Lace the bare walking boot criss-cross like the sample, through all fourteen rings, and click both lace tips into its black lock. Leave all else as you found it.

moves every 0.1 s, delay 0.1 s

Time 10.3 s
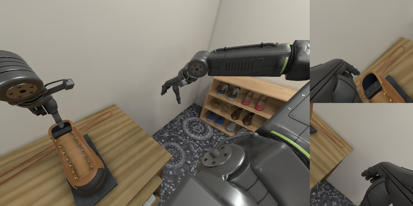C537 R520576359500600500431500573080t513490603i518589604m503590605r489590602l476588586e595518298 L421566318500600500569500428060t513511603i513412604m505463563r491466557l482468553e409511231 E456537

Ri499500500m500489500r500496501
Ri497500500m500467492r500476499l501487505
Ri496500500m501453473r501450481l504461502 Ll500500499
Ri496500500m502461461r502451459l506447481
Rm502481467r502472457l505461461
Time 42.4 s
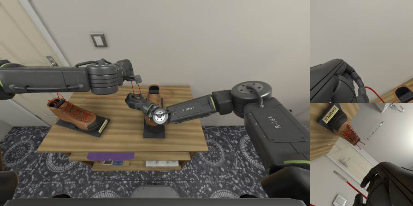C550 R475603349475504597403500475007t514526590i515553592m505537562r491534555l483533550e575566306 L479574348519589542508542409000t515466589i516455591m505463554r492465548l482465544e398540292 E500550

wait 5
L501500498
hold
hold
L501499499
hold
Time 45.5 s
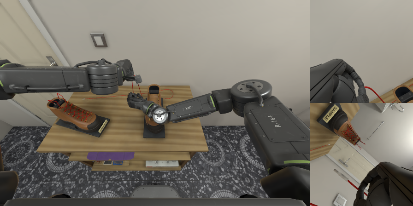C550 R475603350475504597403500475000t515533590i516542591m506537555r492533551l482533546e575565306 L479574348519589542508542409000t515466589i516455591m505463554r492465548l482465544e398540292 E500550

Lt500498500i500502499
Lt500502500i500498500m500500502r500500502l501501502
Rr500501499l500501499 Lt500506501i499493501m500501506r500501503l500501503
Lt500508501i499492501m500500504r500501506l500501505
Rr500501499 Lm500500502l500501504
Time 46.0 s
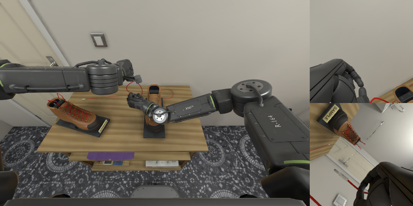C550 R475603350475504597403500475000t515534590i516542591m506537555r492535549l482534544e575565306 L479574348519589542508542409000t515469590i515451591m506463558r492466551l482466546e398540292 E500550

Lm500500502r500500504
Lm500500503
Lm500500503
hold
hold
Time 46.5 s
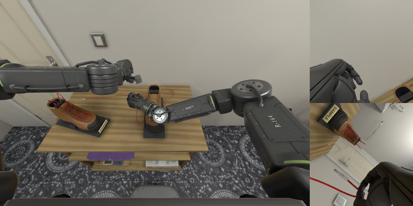C550 R475603350475504597403500475000t515534590i516542591m506537555r492535548l482535543e575565306 L479574348519589542508542409006t515474590i515447592m506463562r492466556l482467550e398540292 E500550

hold
hold
L499498499
L495496500
L491495500
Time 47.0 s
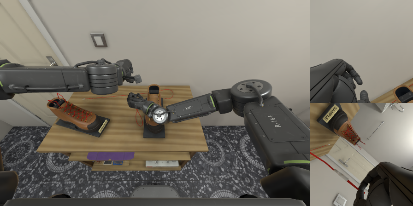C550 R475603350475504597403500475000t515534590i516542591m506537555r492535548l482535543e575565306 L478574349519589542508542409006t515474590i515447592m506463562r492466556l482467550e398540292 E500550

L487494500501502501500
R500499498e503510497 L488495499502502502500
Re510526491
Re513540485
R502500499e514547480
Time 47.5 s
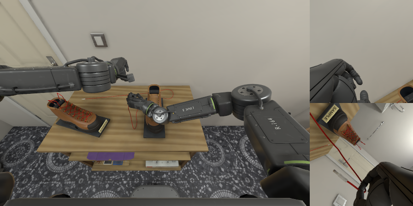C550 R475603350475504597403500475000t515534590i516542591m506537555r492535548l482535543e576568305 L474572349518588543506543410006t515474590i515447592m506463562r492466556l482467550e394540288 E500550

Re510547478
R502500499501500500500e506545477
R501499499499500500500e503532483 L497501498501502502500
R501499499495501499500e500511494 L492502497503506505500
R500499499489503499500 L488505495506509509500
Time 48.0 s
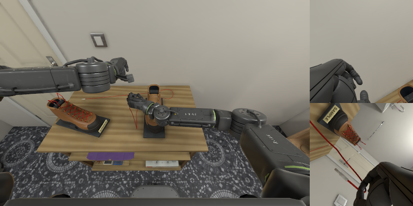C550 R475603350475505597403500475000t515534590i516542591m506537555r492535548l482535543e580587296 L473572349518588544504544410006t515474590i515447592m506463562r492466556l482467550e394540288 E500550

R499498499484504498500 L487508493509512511500
R499499499481504497500 L487511492510514513500
R500498500480505497500 L487513492510515514500
R500499500479505497500 L487513492510515514500
R500499500479505497500 L488513492511515514500
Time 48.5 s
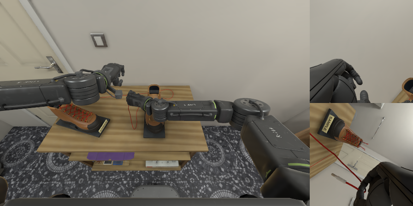C550 R475604350482530594402498482000t515534590i516542591m506537555r492535548l482535543e579579301 L467577347511584553478554419006t515474590i515447592m506463562r492466556l482467550e387544280 E500550

R500498500478505497500 L487513492511514514500
R501499500478505497500 L488513491510514514500
R501499501478506497500 L487513491510515514500
R500499501478505497500 L487513492510515514500
R500499501478505497500 L487513492510515514500
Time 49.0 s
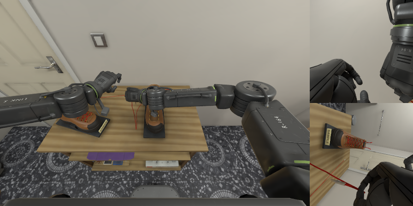C550 R475605351491560579400497491000t515534590i516542591m506537555r492535548l482535543e575566306 L461583344507576564449558437006t515474590i515447592m506463562r492466556l482467550e380549269 E500550

R500499501479505497500e485466507 L487513492510515514500
R501499501479506497500 L488513492510515514500e491505479
R501499501479506497500 L488513492511514514500e492504480
R501499501478505497500 L490513493511513514500
R500500501478505497500 L494515493510511515500
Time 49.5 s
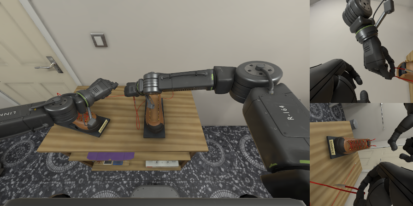C550 R475606351500583556400500500000t515534590i516542591m506537555r492535548l482535543e569552309 L455588342507566575425553461006t515474590i515447592m506463562r492466556l482467550e375552259 E500550

R500500502478505498500 L499517494511509516500
R500500502478505498500 L505519495512506517500
R501501502478505497500 L510521496513503518500
R501501501479505497500 L514521496513501518500
R501501501479505497500 L516522496513500518500
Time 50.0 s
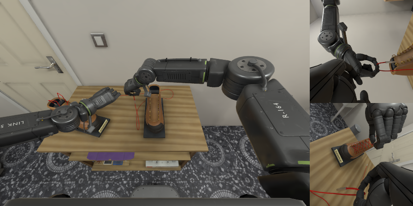C550 R475607352507597525400505507000t515534590i516542591m506537555r492535548l482535543e563549310 L455596340500552585410537478006t515474590i515447592m506463562r492466556l482467550e375554258 E500550

R500501501479505497500 L516522496513499518500
R500501501479506497500 L516522495513499518500e514509531
R500501502479506498500 L515523496514500519500
R501502502480505498500 L516522497513500518500
R501502501482504498500 L518520499512500516500
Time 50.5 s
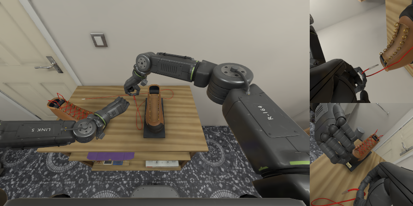C550 R475608352511599491402512512000t515534590i516542591m506537555r492535548l482535543e554554310 L461606339488531594402514483006t515474590i515447592m506463562r492466556l482467550e381559270 E500550

R501501500485503498500 L520516502509500513500
R501500499489503498500 L523512506506500509500
R501500499494502499500 L524508509504500505500
L523505510e521506524
L520502509
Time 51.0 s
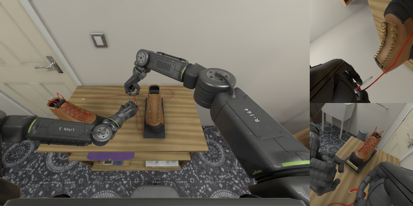C550 R475608352513595472402517514000t515534590i516542591m506537555r492535548l482535543e544557309 L471612342484517597401501484006t515474590i515447592m506463562r492466556l482467550e390565283 E500550

R502499498500500500500 L515500507
L509500504
R501499498
hold
hold
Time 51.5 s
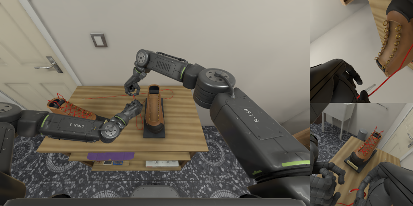C550 R475609352513595472402517514000t515534590i516542591m506537555r492535548l482535543e544557309 L475613344484517597401501484006t515474590i515447592m506463562r492466556l482467550e395566288 E500550

hold
hold
hold
hold
hold
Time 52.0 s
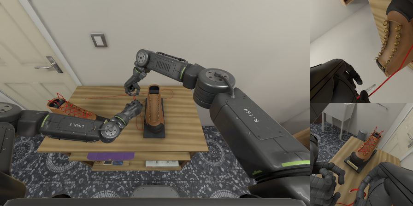C550 R475609352513595472402517514000t515534590i516542591m506537555r492535548l482535543e544557309 L475613344484517597401501484006t515474590i515447592m506463562r492466556l482467550e395566288 E500550

L501499502
L502498506501500500500
L502498510502500500500
L502498511
L501499509502500500500
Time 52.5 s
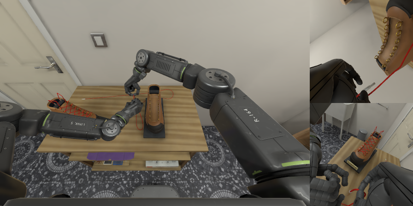C550 R475609352513595472402517514000t515534590i516542591m506537555r492535548l482535543e544557309 L475613347484516597401501484006t515474590i515447592m506463562r492466556l482467550e396566289 E500550

L501499507
hold
hold
hold
Lt500497500i500503500
L501499499t500495500i501505500
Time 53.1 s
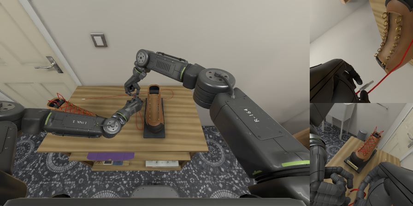C550 R475609352513595472402517514000t515534590i516542591m506537555r492535548l482535543e544557309 L475612350484515598401501484006t515474590i515447592m506463562r492466556l482467550e396566289 E500550

Li501505500
Lt500497500i501505500
Lt500498500i500505500
Lt500498500i500505499
Lt500501500i500501499
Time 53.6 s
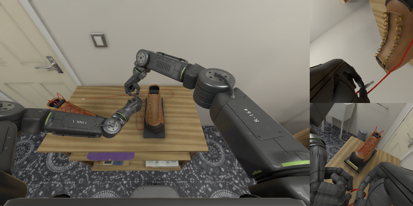C550 R475609352513595472402517514000t515534590i516542591m506537555r492535548l482535543e544557309 L475612350484515598401501484000t515469591i516454593m506463562r492466556l482467550e396566289 E500550

Lt500498498i500503498m500500499r500500499
Lt501497497i501503497m500500497r500500497l500500498
Lt501496498i501504498l501500498
Lt500496498m500500497
Lm500500497r500500498l501500498
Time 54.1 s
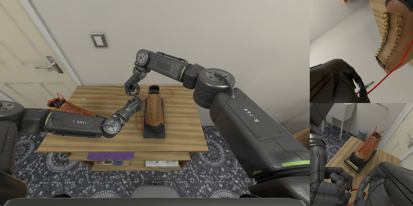C550 R475609352513595472402517514000t515534590i516542591m506537555r492535548l482535543e544557309 L475612350484515598401501484000t515469590i516455591m506463559r492466553l482467548e396566289 E500550

Lr500500498
Lm500500497r500500498l500500498
hold
Lm500500498r500500498l500499498
hold
hold
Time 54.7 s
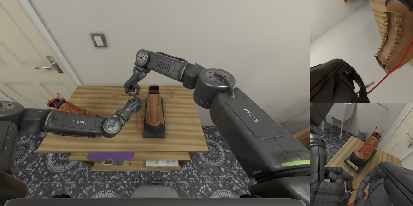C550 R475609352513595472402517514000t515534590i516542591m506537555r492535548l482535543e544557309 L475612350484515598401501484000t515469590i516455592m506463555r492466550l482466545e396566289 E500550

Lr499499499l500499499
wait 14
Rt500503498i501497498r500500501l500500501
Rt500498500i500504500m500500502
Rt500494500i499510500m500499506r500499505l500499504
Rt500493501i498510501m500499507r500499504l500499503
Rt500494500i498508500m500500505
